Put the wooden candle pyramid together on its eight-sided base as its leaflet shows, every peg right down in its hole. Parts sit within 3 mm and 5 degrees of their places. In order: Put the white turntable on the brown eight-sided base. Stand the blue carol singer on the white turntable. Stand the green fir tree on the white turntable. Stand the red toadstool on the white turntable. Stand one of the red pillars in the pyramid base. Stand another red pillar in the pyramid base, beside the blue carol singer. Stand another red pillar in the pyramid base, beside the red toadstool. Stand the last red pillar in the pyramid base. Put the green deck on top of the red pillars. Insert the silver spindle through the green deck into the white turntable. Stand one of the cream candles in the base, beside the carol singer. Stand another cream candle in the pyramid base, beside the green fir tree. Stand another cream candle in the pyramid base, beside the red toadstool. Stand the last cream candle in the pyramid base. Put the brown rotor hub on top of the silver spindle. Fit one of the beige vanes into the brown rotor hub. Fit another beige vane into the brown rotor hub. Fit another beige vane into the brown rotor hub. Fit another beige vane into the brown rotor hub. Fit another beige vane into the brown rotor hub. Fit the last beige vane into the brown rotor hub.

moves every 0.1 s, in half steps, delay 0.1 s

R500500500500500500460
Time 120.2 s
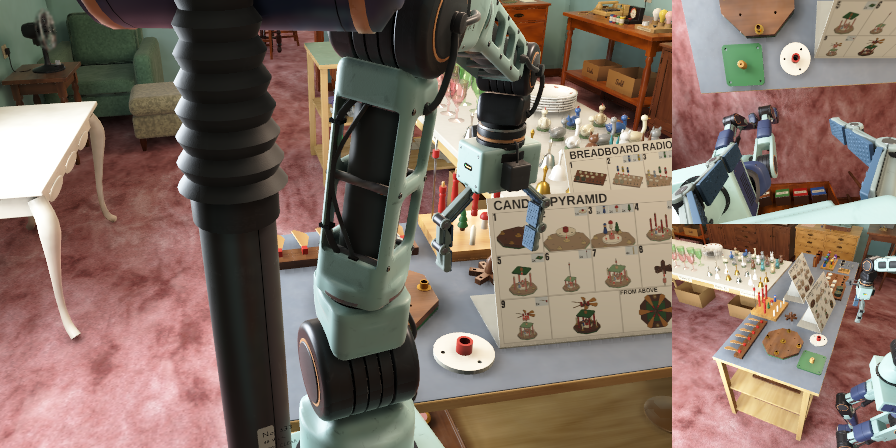C527 R556615450500600501593499538138e515518377

R501506504500502500460
R502514510500504500460
R502526522500506500460
R505540534500510500460
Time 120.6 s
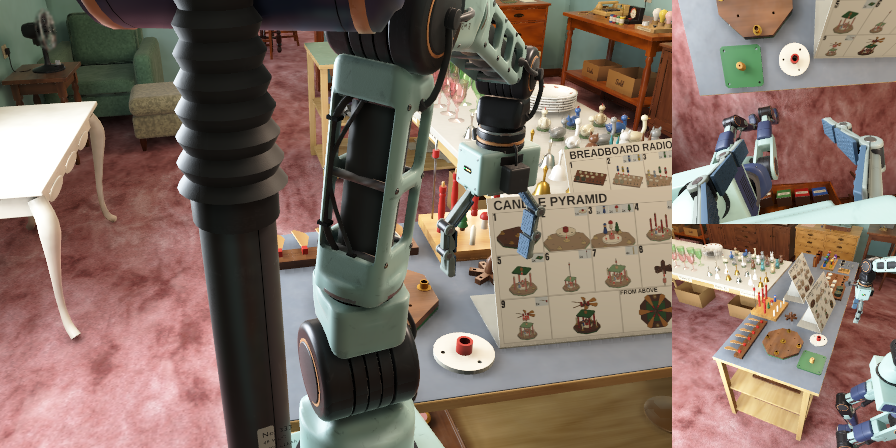C527 R557618452500600501593499536115e514518380

R505556546500516500460
R507568554500522500460
R510574559500528498471
R509578564502532498500
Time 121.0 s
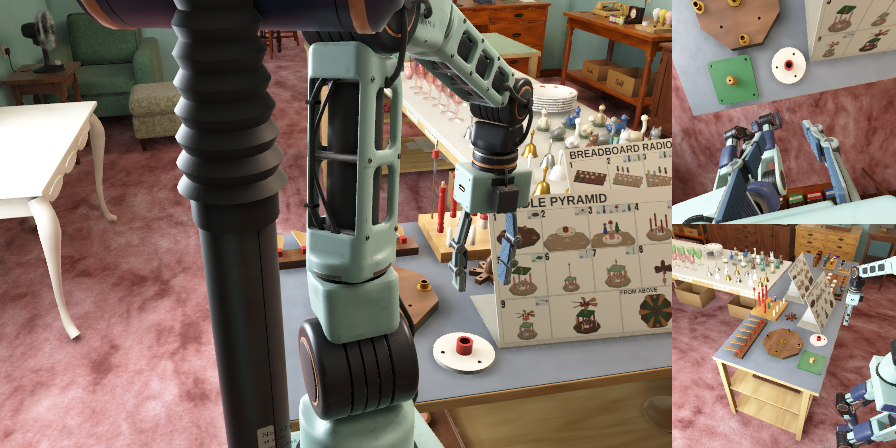C527 R558631462500600499597500523057e507520401

R509580565502534500500
R509580565502534500500
R509580564502534500500
R507578564502534500500
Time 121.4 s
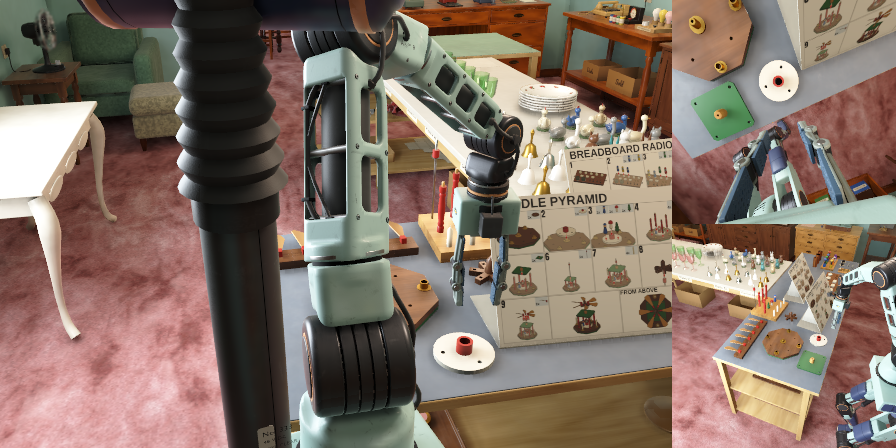C527 R560648476500600499600500498050e504529426

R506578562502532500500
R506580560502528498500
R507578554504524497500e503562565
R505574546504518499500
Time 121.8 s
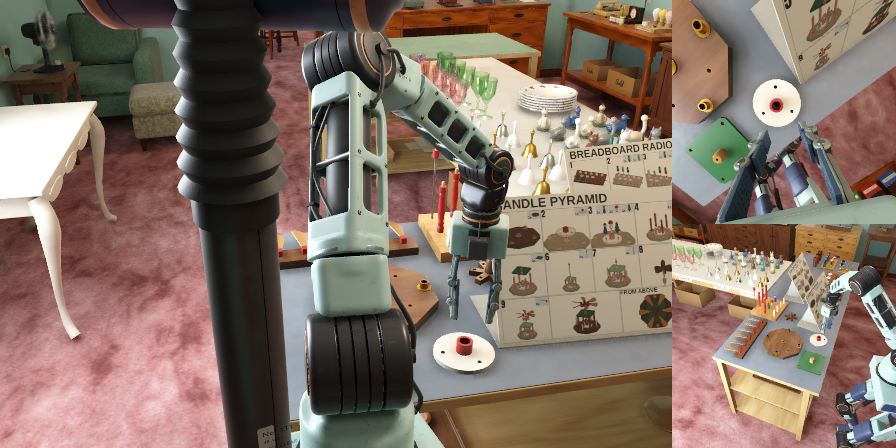C527 R561666490500600499597500475050e505543445

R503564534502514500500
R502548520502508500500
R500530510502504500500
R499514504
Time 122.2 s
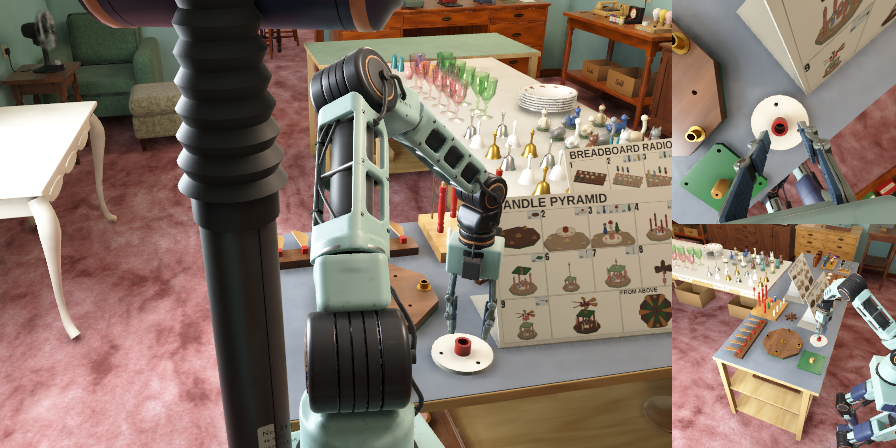C527 R562679496500600499594500467050e507554455

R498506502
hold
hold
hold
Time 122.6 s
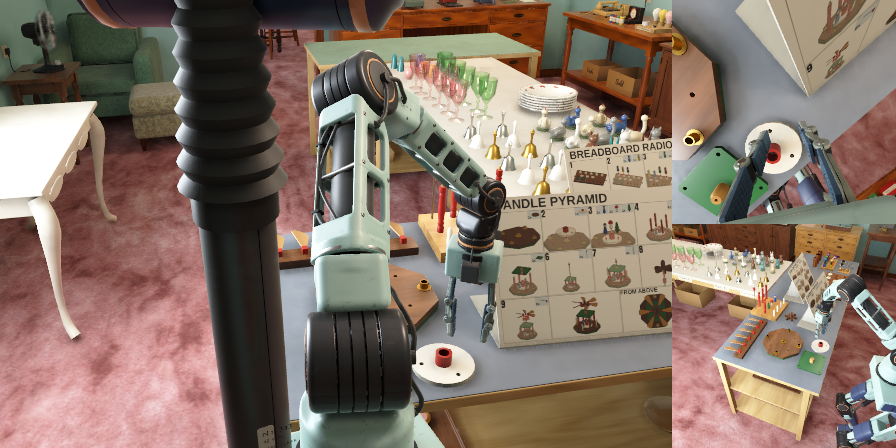C527 R562680496500600500594500466050e507556456

hold
R495492497
R488484490
R472482481
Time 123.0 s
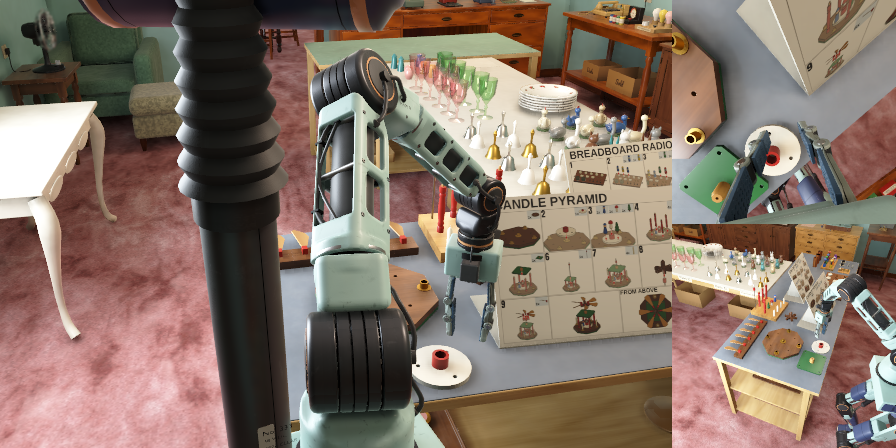C527 R561679496500600500594500466050e507555455

R458490472
R453500469
R460510473
R474514485
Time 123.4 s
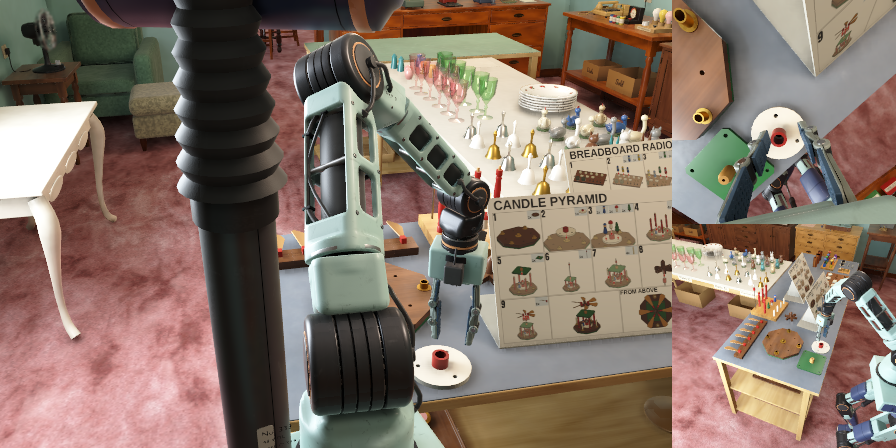C527 R553678490500600500594500466050e502549450

R488514492
R497510496
hold
hold
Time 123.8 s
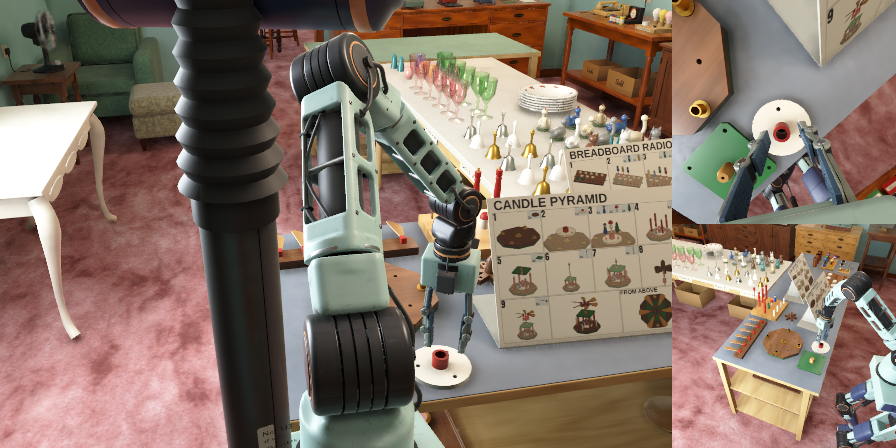C527 R550680488500600500594500466050e501549450

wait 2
R495504497
R491508494e494502499
R489510494502500502500e494502499
R491512494e498502502
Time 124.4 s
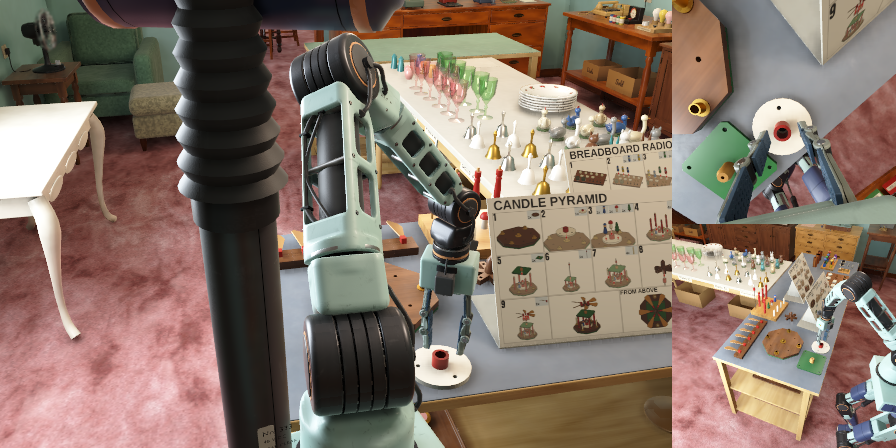C527 R549681488500600500594500466050e500549450

R495524495
R498536498
R500532500
R500516500
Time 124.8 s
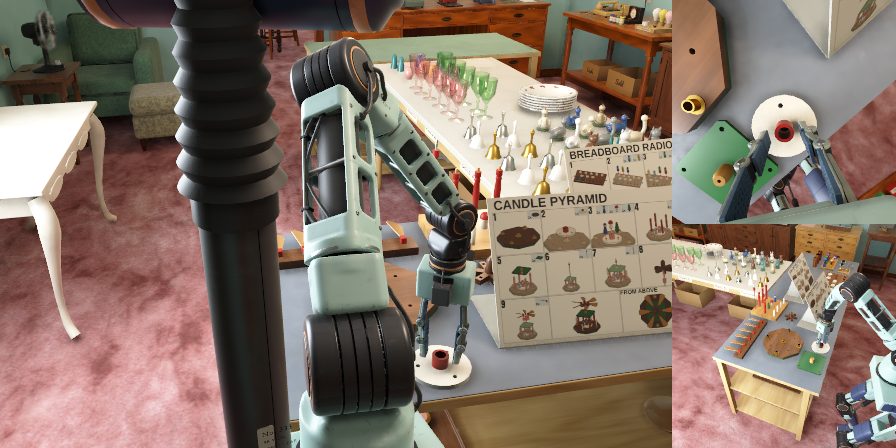C527 R548687487499600501594501466050e501551452

R498506500
R500502500
hold
R500500500500500500471
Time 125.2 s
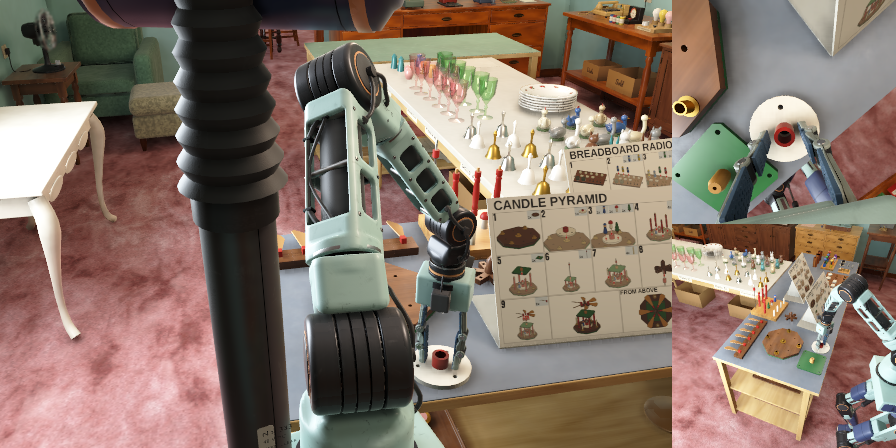C527 R548689487499600501594501466050e502552453

R500500500
hold
hold
hold
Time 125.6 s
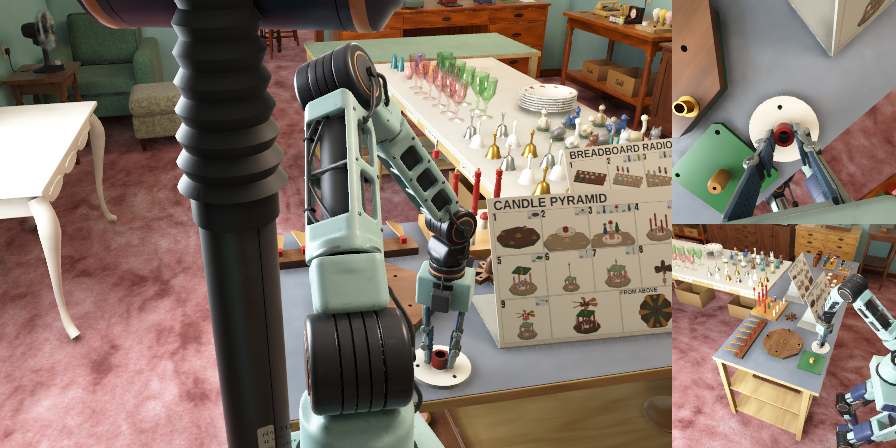C527 R548689487499600501594501466030e502552453

hold
hold
hold
R500498500
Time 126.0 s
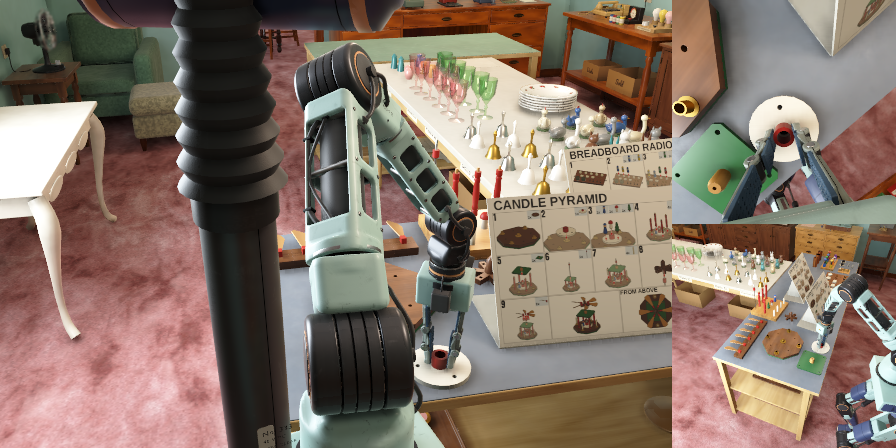C527 R548689487499600501594501466030e502552453

R500492500
R500484500500500500490
R500476500
R500468500
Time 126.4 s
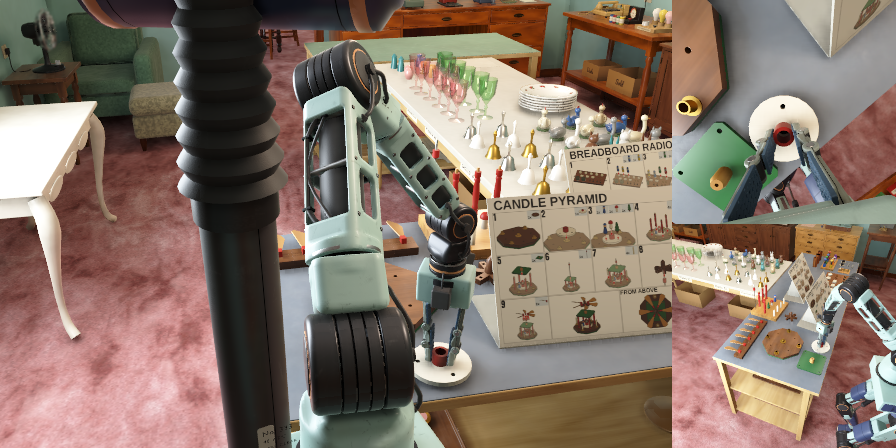C527 R548686487499600501594501466029e501551452

R500466500
R500476500
R498490500
R500498500
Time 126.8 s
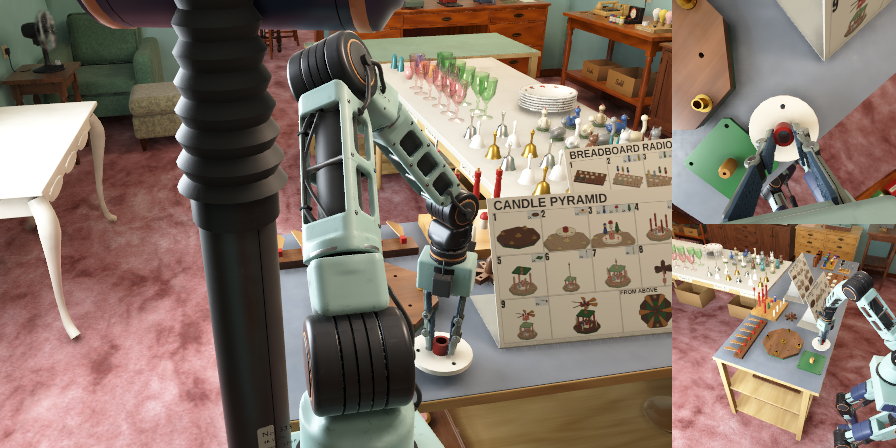C527 R548681487499600501594501466029e500548449

hold
hold
B501502498
B503507493
B506514485
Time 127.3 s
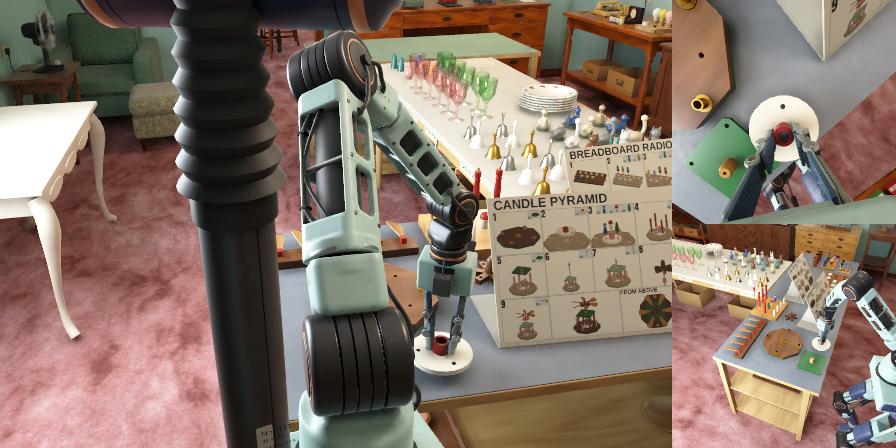C527 R548681487499600501594501466029e500548449

B510521477
B513526471
B515530468
B516532466
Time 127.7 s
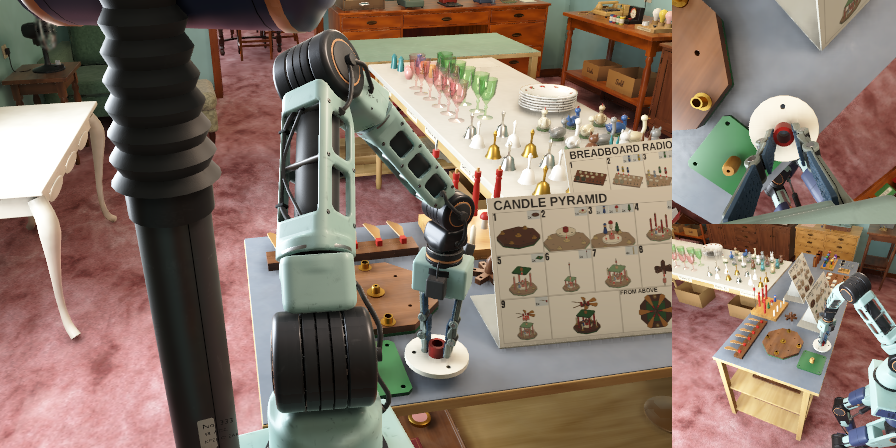C527 R545681484499600501591501459029e495548450

B516531466
B514529468
B512526471
B510521477
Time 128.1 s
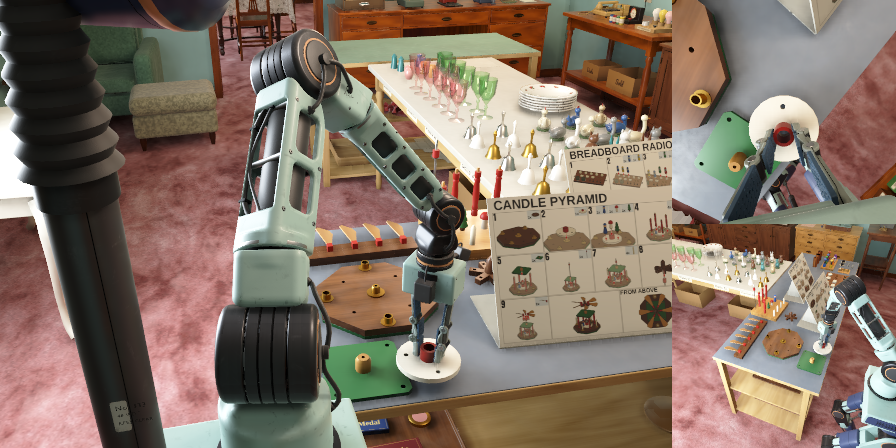C527 R541681481499600501587501450029e488548452

B507515483
B504507491
B501502497
B500502495
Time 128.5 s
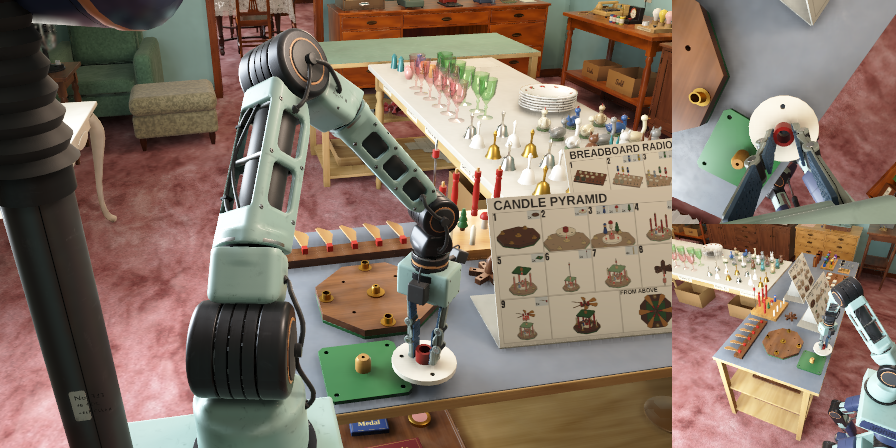C527 R539680480500600501584501446029e484548454

B499505489
B499509483
B500512478
B500515473
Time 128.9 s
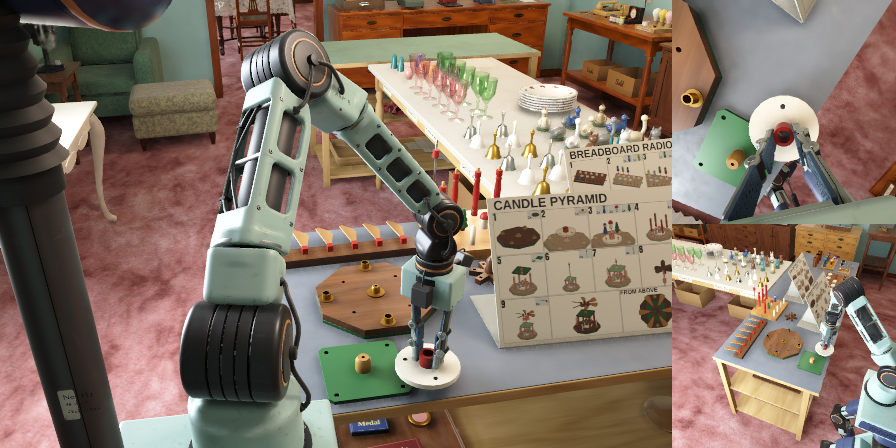C527 R541681477499600501582501443029e485548453

B500518467
B499520462
B500522458
B500524453
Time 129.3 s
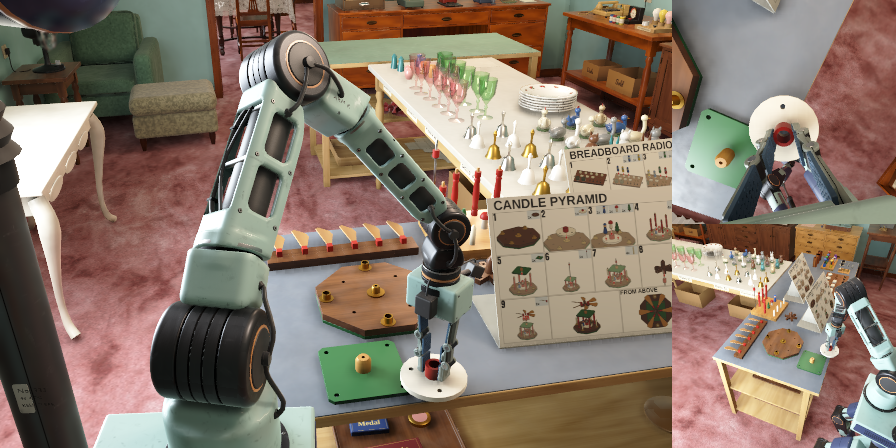C527 R542681470500600501577501436029e485548451

B500526448
B500529444
B500531440
B500532437
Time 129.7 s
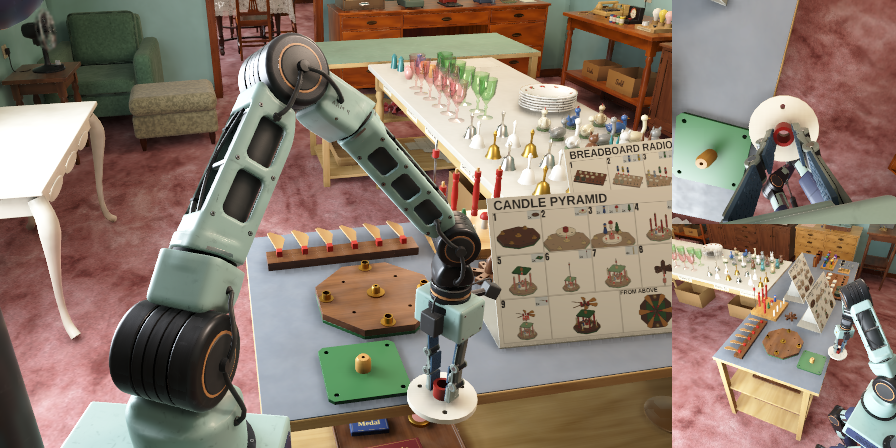C527 R544681455500600501564501423029e484548447

B500534435
B500535432
B500536429
B501537428
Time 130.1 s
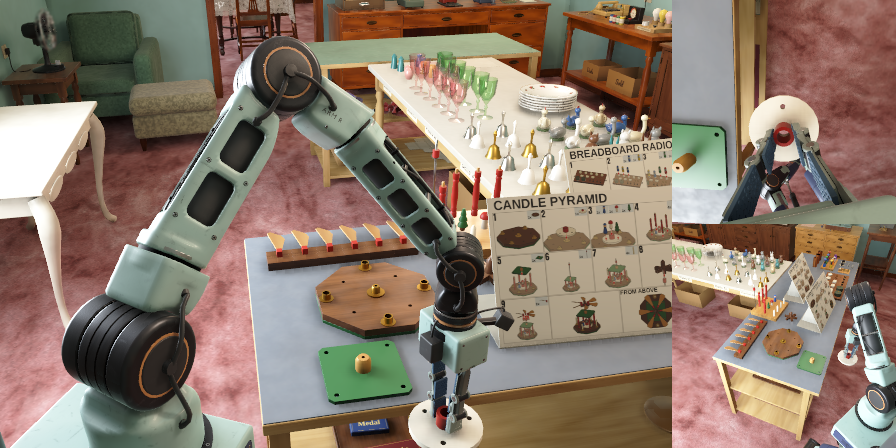C527 R543680438500600501547501412029e483548442

B501538426
B501539425
B500539425
B500540423
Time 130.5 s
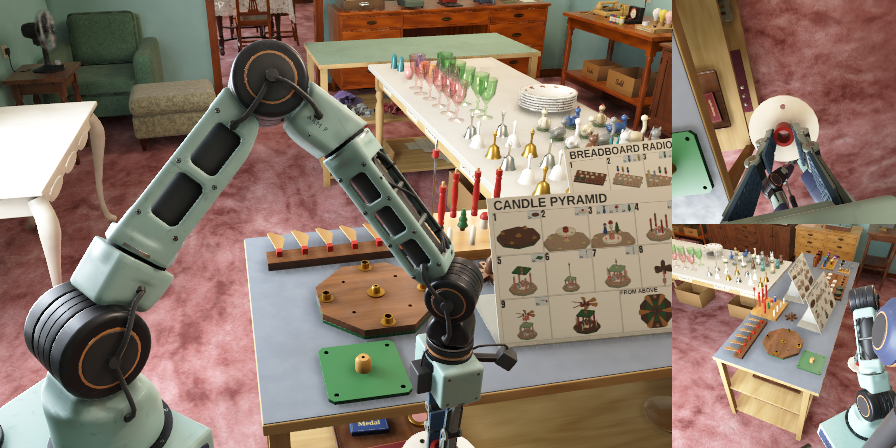C527 R538681419500600501526501403029e480548437

B500539424
B501539424
B501539425
B501538426
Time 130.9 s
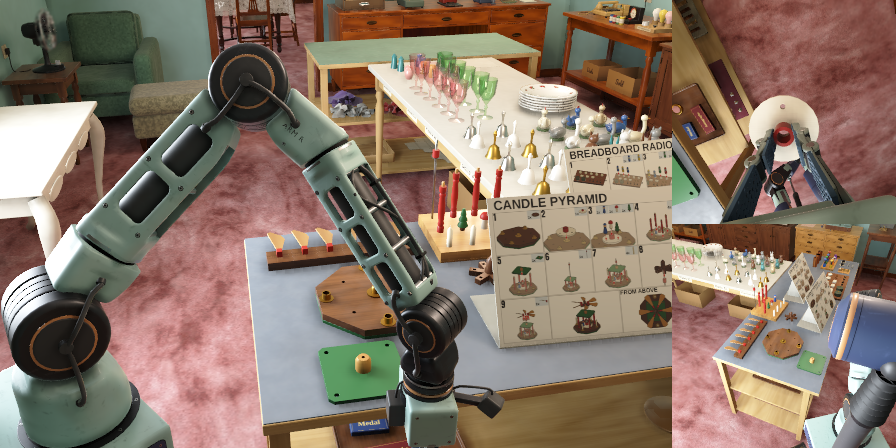C527 R528681402500600501503501400029e476548433

B500536429
B500535431
B500534433
B500533436
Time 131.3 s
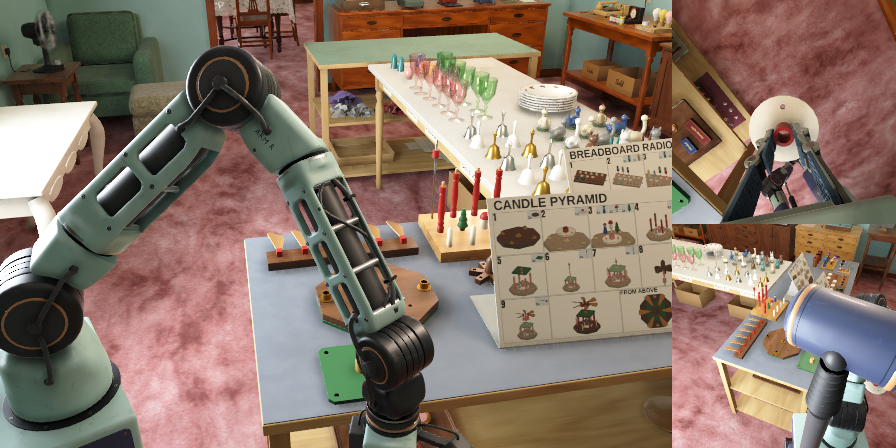C527 R516681388500600501481501402029e472548430

B500532440
B500530442
B500528446
B500525451
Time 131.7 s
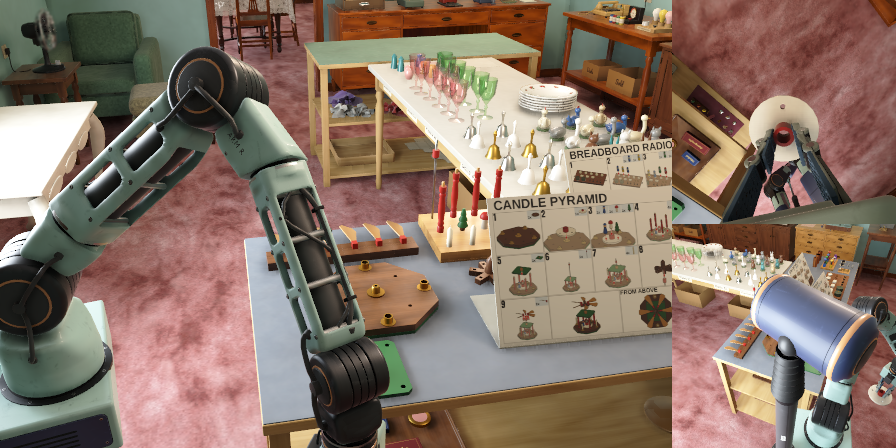C527 R503680380501600501463501407029e467548428

B500523455
B500520460
B499518465
B499516470
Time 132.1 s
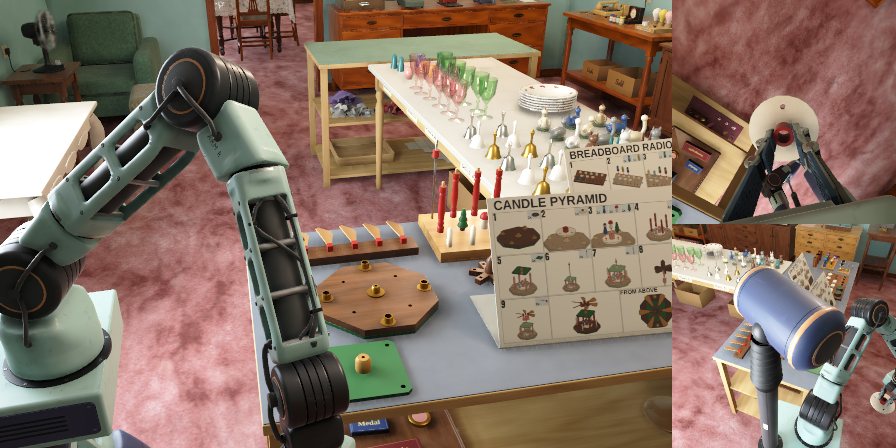C527 R494681374501600501451501413029e464548428

B500513475
B500510480
B500507487
B500504492
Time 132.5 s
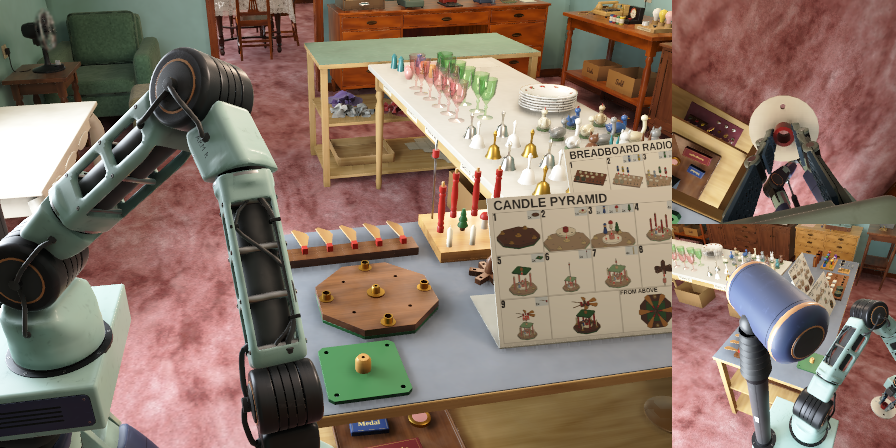C527 R488681372501600501445501416029e462548427

hold
hold
hold
hold
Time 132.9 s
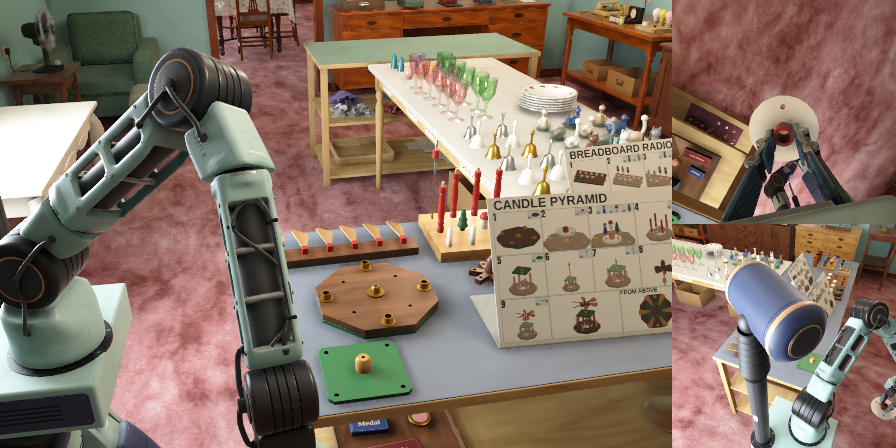C527 R487681372501600501445501417029e462548427

hold
B500502500
B500505500
B500507500
B500508500
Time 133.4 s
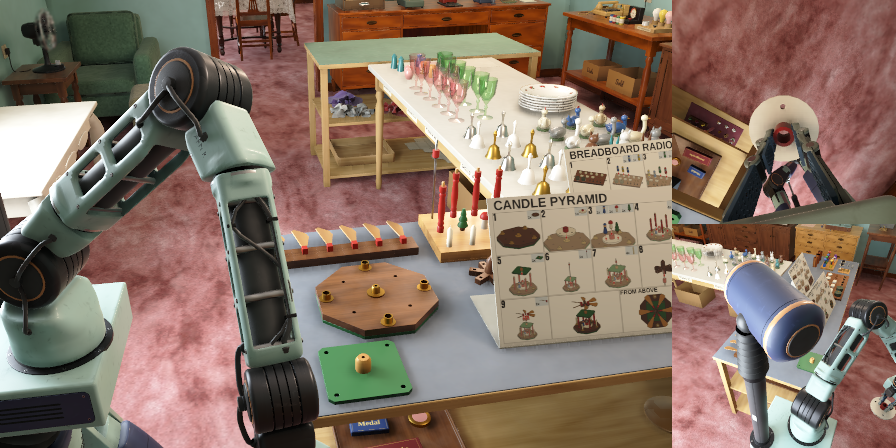C527 R487681373501600501444501417029e462548428

B500510500
B499513500
B499515500
B500516501
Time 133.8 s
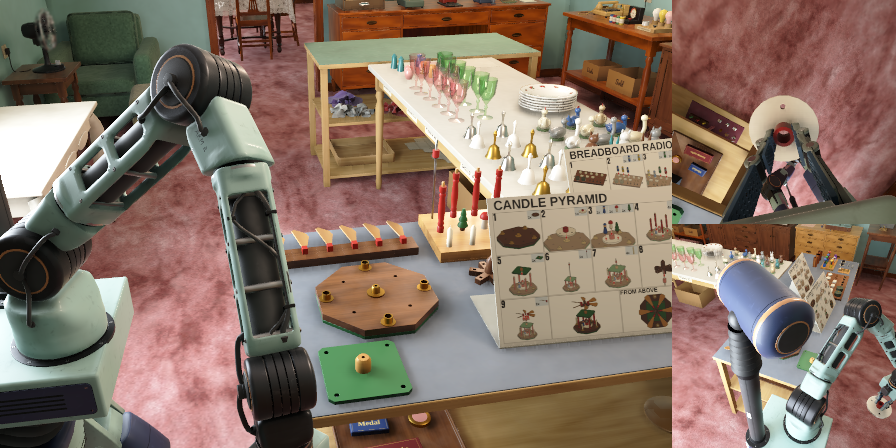C527 R486681378501600501445501417029e461548433

B500518501
B499520500
B499522500
B499523501
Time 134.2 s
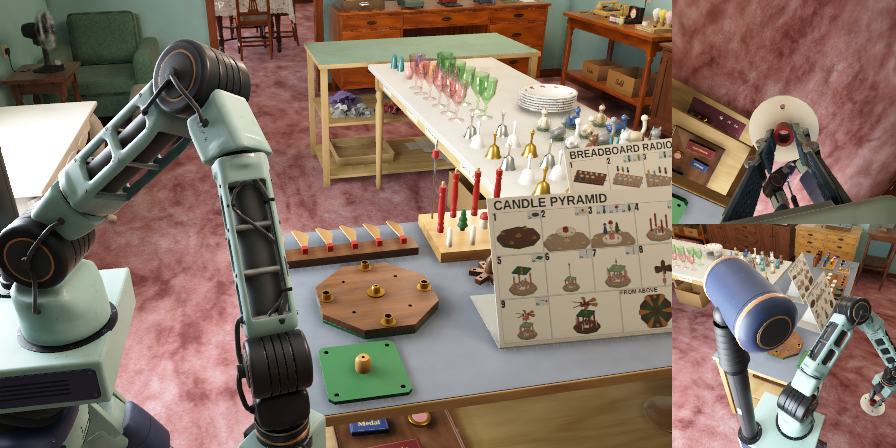C527 R485681386501600501445501417029e460548441

B500525501
B500527501
B499528500
B499529500
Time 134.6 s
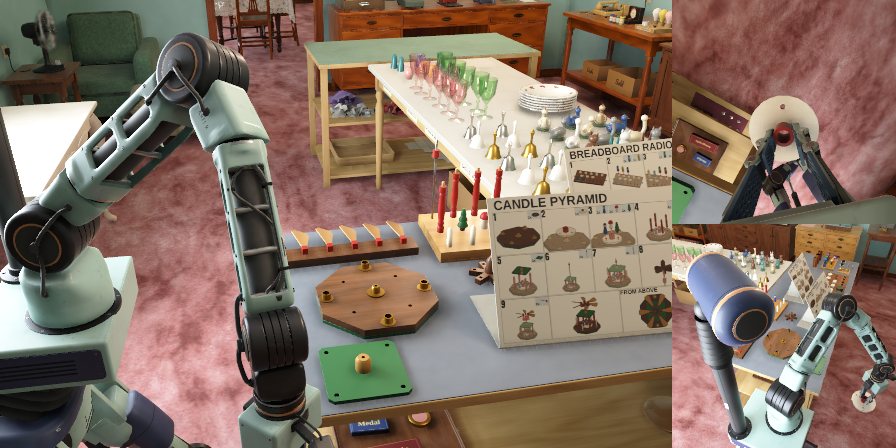C527 R483681398501600501445501417029e458548452

B499531501
B499533501
B499534501
B499535501
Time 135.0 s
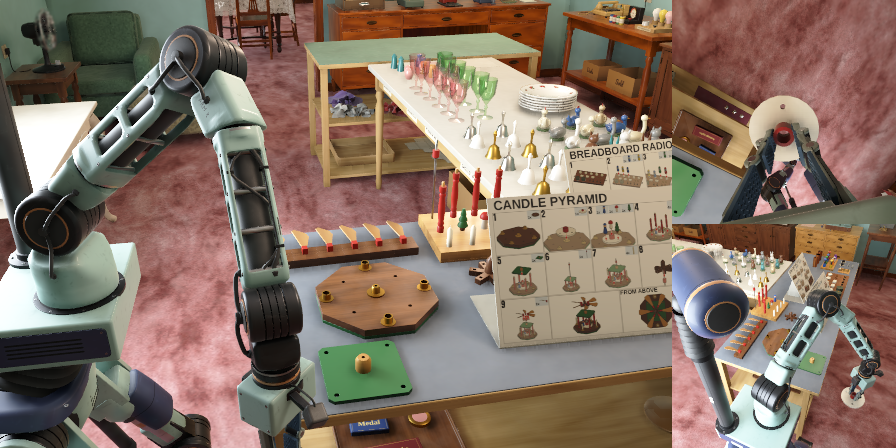C527 R481681410501600501445501417029e455548465

B499536501
B499536501
B499537501
B499538501
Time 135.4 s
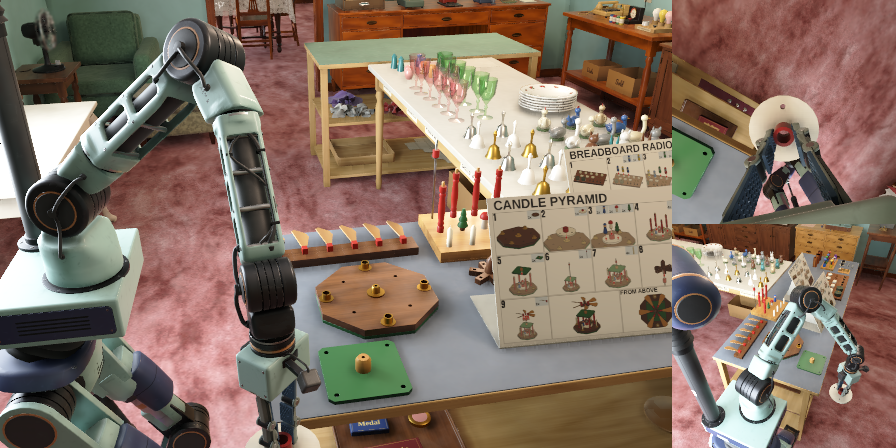C527 R478681428501600500445501416029e453548481

B499539501
B499539501
B499540501
B499539501
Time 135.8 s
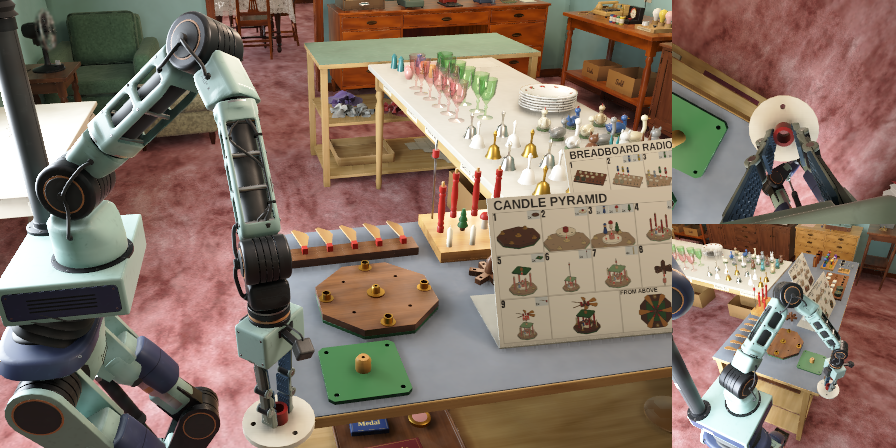C527 R475681445501600501446501416029e450548498

B499539501
B499540500
B499540501
B499540501
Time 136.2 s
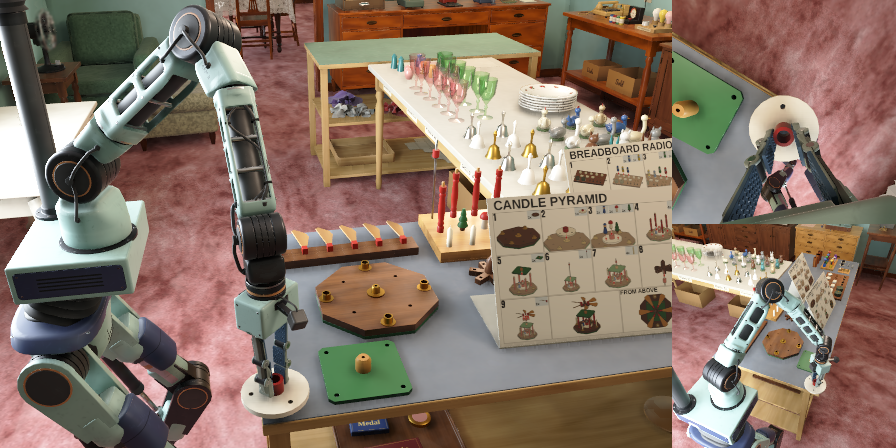C527 R472681462501600501446501416029e446548515

B499540501
B499539501
B499539501
B499538501
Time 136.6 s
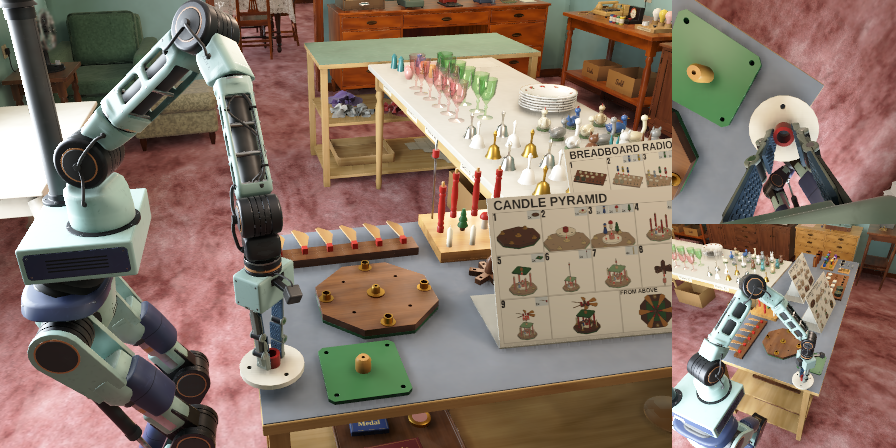C527 R469680480501600500446501416029e443548533

B499538501
B499537501
B499536501
B499535500
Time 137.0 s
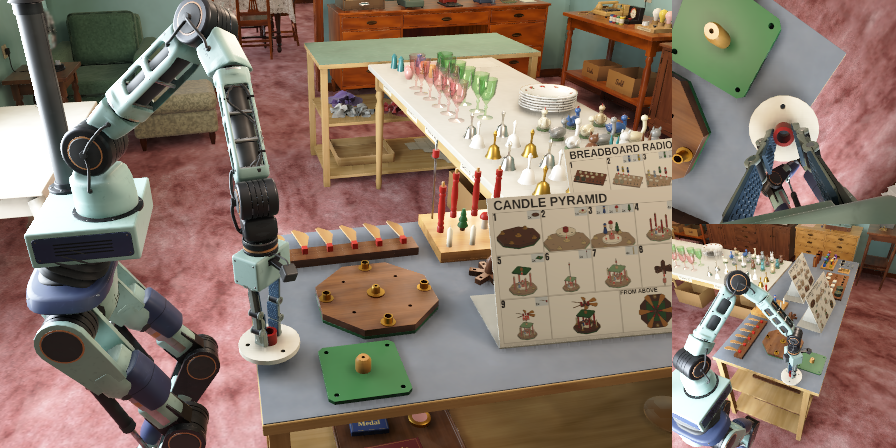C527 R466681497501600500446501416029e440548550

B499534500
B499532501
B499531501
B499530501
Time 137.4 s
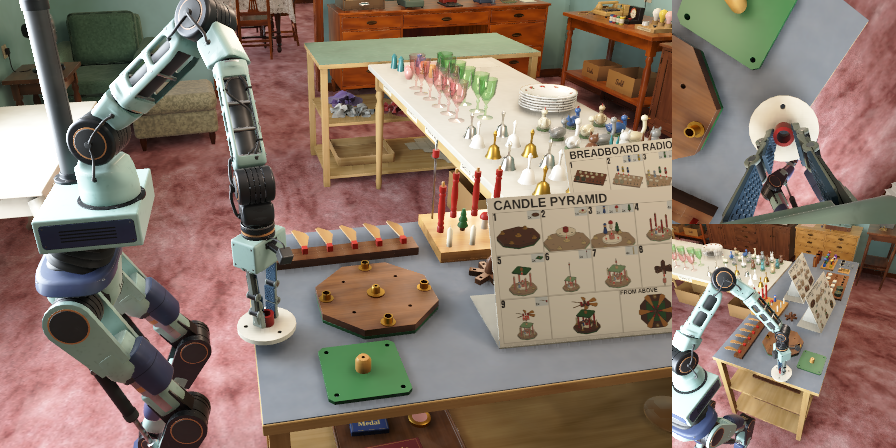C527 R463680511501600500446501416029e437548564

B499529501
B499528501
B499526500
B499524500
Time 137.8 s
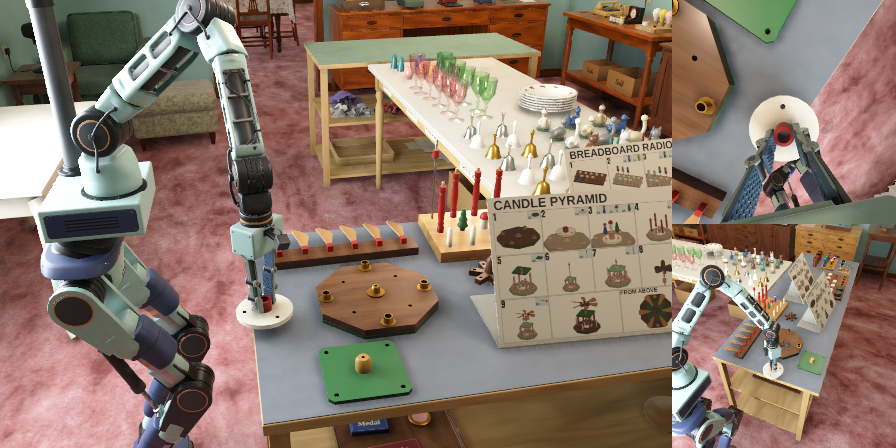C527 R461681524501600500447501415029e434548577

B500522501
B500520501
B499518500
B499517500
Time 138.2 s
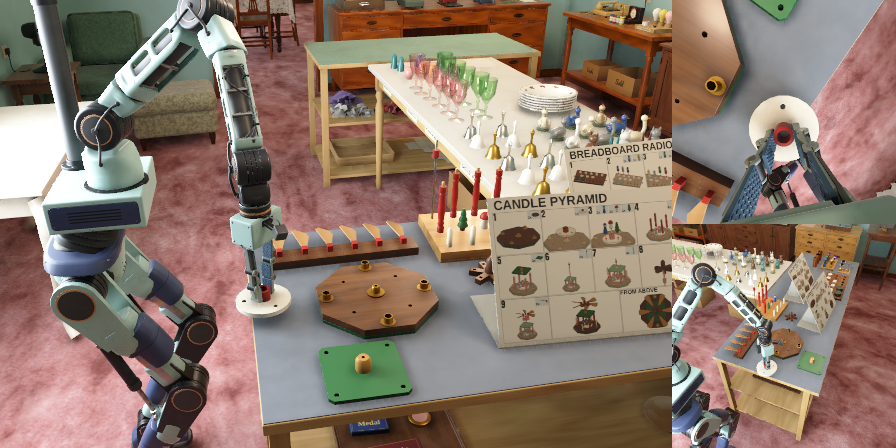C527 R459681533501600500447501415029e432548587

B500515500
B500513501
B500511501
B500509500
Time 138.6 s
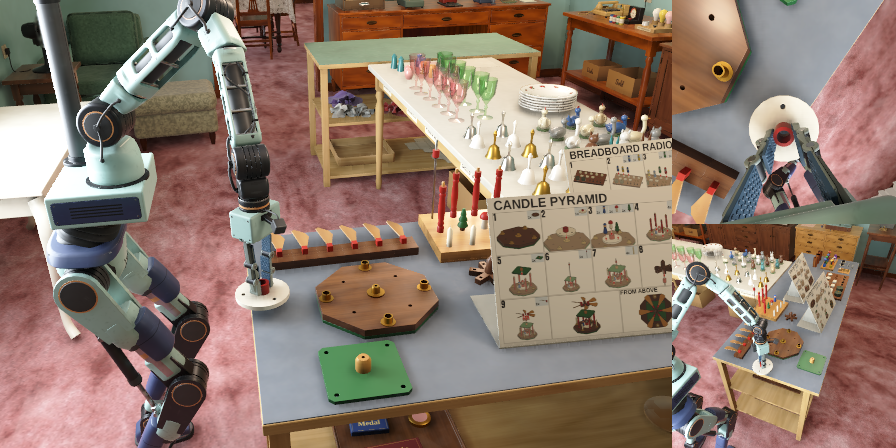C527 R458681539501600500447501415029e431548594

B500507500
B499505500
B499503500
hold
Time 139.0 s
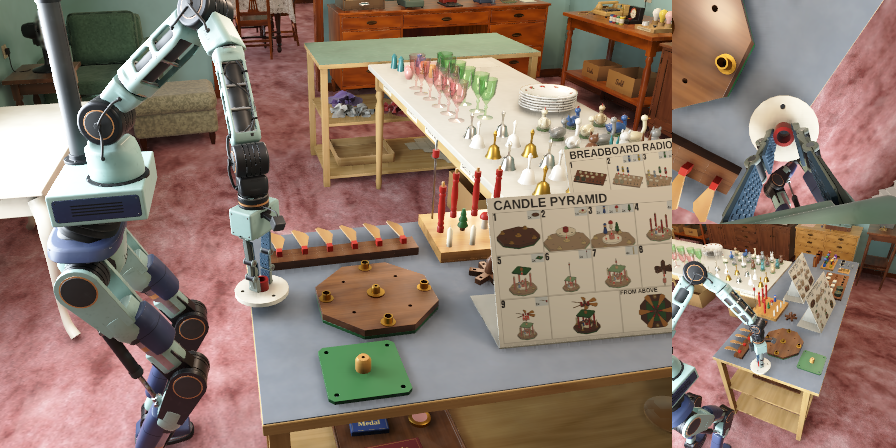C527 R457681543501600500447501415029e430548597

B501502497
B500505492
B500508487
B500510483
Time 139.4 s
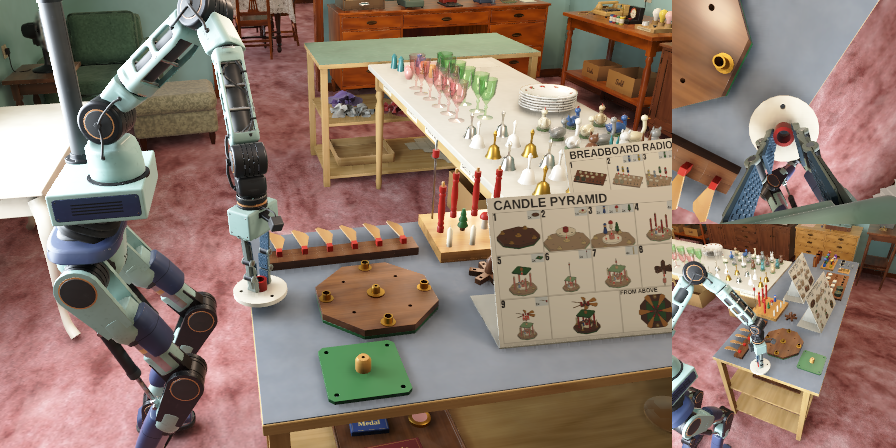C527 R456681542501600501445501416029e430548597

B500512478
B500515474
B500518469
B500520465
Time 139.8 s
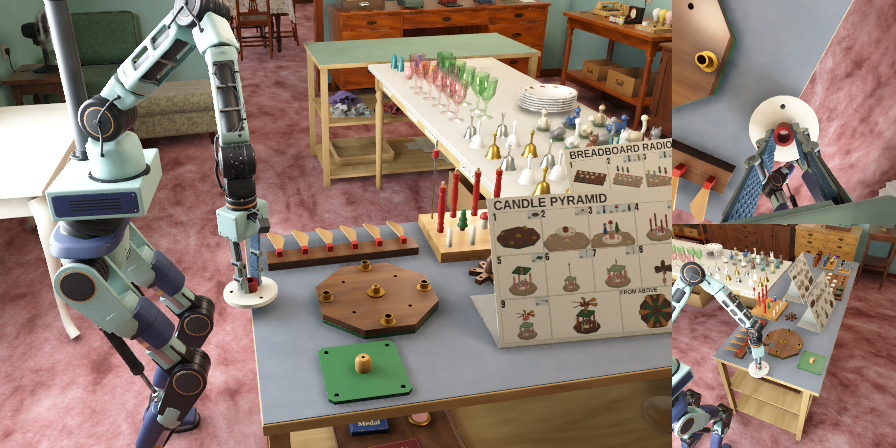C527 R450681541501600501440501420029e429548598

B500522460
B500524457
B500526454
B501528451
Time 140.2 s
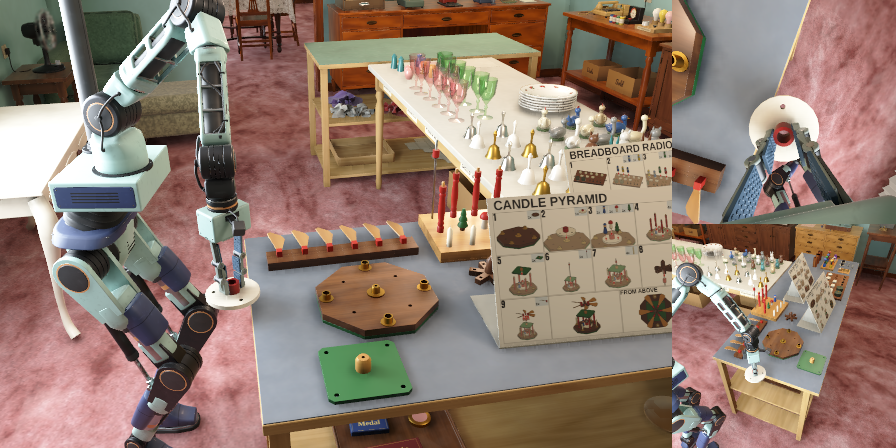C527 R440681540501600501430501428029e426548599

B501530447
B501532442
B501533440
B501534439
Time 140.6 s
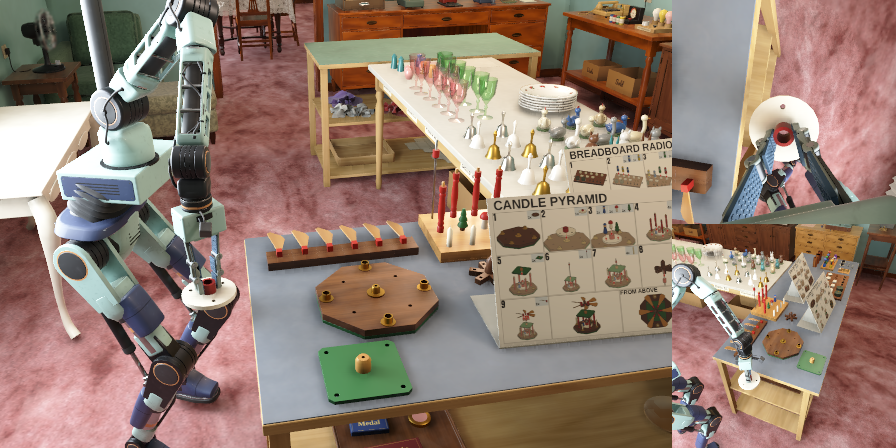C527 R426680540501600500419501441029e422548601

B501536437
B501538434
B501538433
B501538432
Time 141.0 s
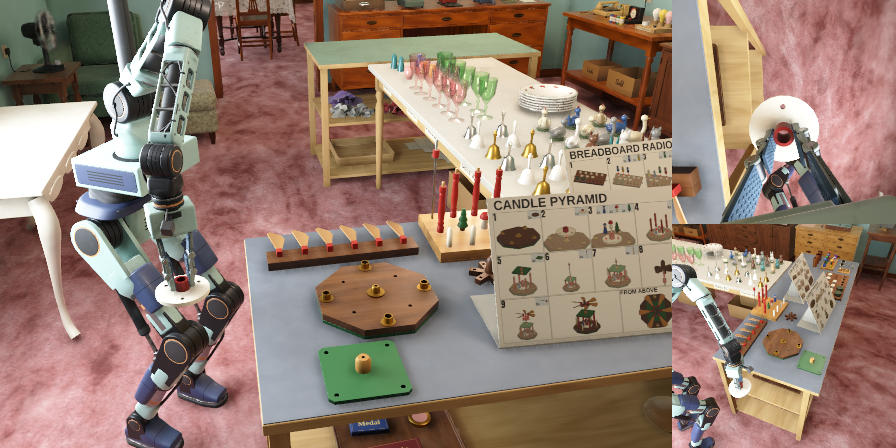C527 R411680544501600500409501458029e419548603

B501539431
B502539431
B502539431
B502540429
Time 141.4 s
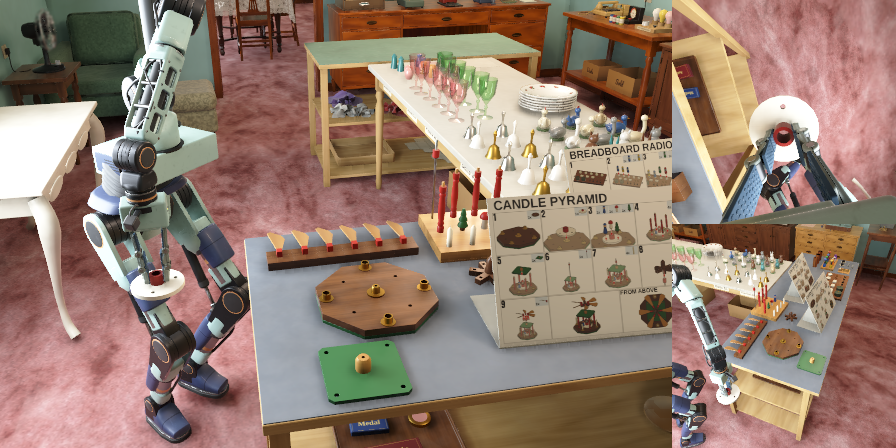C527 R395681550501600500402501478029e415548607

B501539431
B501538432
B501538432
B501537434
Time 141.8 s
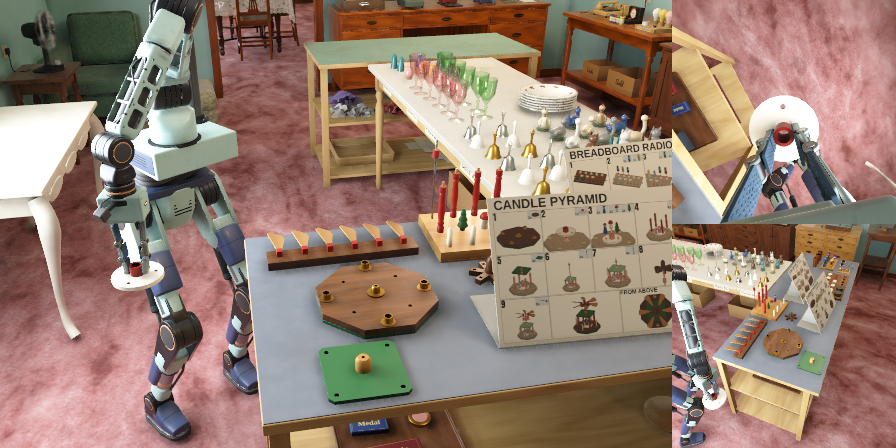C527 R381681561501600500400501500029e413548612

B501537435
B501535437
B501534440
B501532444
